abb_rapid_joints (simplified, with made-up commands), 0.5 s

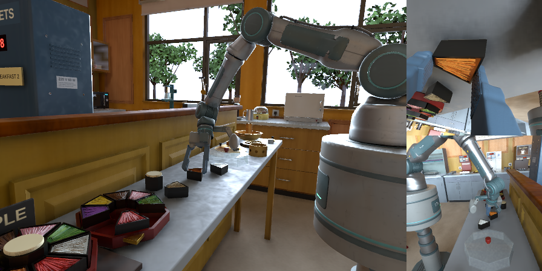R joints 23 61 87 30 57 -151, 557 -113 37, -13 51 -85, -97 -26 -1, 57. Torso joints 255. Base. Camera 264 743 309, 32 -93 -15, -94 -33 3
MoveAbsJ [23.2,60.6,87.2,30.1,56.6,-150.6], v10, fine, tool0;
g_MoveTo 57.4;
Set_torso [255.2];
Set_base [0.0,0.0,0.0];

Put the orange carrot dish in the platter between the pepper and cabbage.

MoveAbsJ [23.9,53.4,94.5,36.5,54.2,-150.2], v100, fine, tool0;
g_MoveTo 53.6;
Set_base [0.0,0.2,0.0];
